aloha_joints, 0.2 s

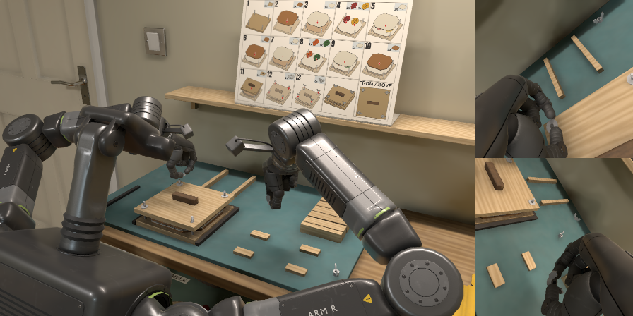R joints 143 59 -76 115 105 -84 29, 483 -186 140, 0 0 -100, 82 57 0, 2, tips 17 34 107, 19 57 108, 6 44 67, -10 41 60, -21 40 54. L joints 142 38 -89 106 82 -87 68, 584 122 94, 1 0 -100, -100 0 -1, 5, tips 18 -33 106, 19 -60 107, 6 -44 64, -10 -42 57, -22 -41 52. Torso joints 55. Base. Camera -238 -512 578, 80 46 -39, 49 -87 -1
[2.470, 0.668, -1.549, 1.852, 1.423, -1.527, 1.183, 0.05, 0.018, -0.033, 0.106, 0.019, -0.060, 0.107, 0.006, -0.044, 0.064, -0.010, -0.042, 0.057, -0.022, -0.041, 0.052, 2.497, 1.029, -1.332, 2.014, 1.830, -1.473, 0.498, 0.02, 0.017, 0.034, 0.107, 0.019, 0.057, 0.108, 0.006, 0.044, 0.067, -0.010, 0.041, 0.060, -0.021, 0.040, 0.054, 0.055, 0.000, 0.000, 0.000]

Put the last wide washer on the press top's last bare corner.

[2.502, 0.588, -1.516, 1.947, 1.468, -1.591, 1.352, 0.00, 0.018, -0.036, 0.104, 0.019, -0.056, 0.106, 0.006, -0.045, 0.064, -0.010, -0.042, 0.057, -0.021, -0.041, 0.052, 2.495, 1.030, -1.333, 2.015, 1.829, -1.471, 0.497, 0.00, 0.018, 0.037, 0.105, 0.019, 0.055, 0.107, 0.006, 0.044, 0.067, -0.010, 0.041, 0.060, -0.021, 0.040, 0.055, 0.055, 0.000, 0.000, 0.000]
